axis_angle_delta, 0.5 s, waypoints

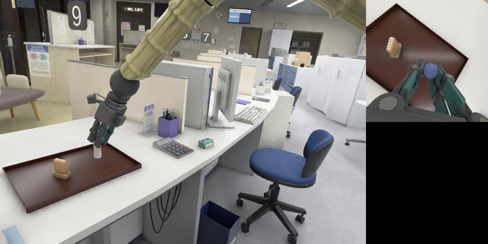R 989 -210 111, 47 -1 -88, 0 -100 1, 23. Camera 474 378 441, 32 -89 -32, -93 -36 8

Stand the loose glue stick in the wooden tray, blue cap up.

position: 0.6 0.8 -3.6; rotation: 0.28 -0.49 0.83 1.2; gripper: 2.1
